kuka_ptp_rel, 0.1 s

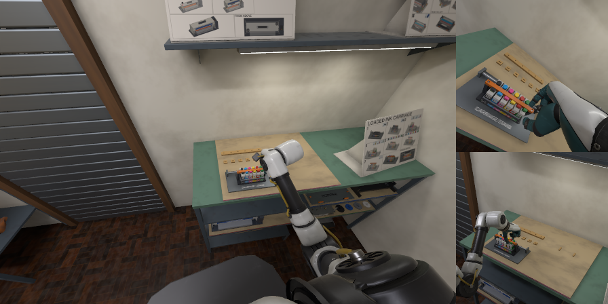R joints 10 24 119 15 -90 19, 461 -333 124, 0 0 -100, 99 -17 0, 15, tips 15 26 124, 15 68 126, 7 43 74, -10 40 66, -21 39 59. Torso joints 398. Base. Camera 76 -29 665, 69 -22 -69, -31 -95 0

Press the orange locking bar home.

PTP_REL {A1 0.89, A2 0.78, A3 0.50, A4 0.89, A5 -1.24, A6 0.44}
GRIP(31.2)
SET_thumb({thumb_x 0.0, thumb_y -3.5, thumb_z 0.0})
SET_index({index_x 0.0, index_y 3.0, index_z 0.0})
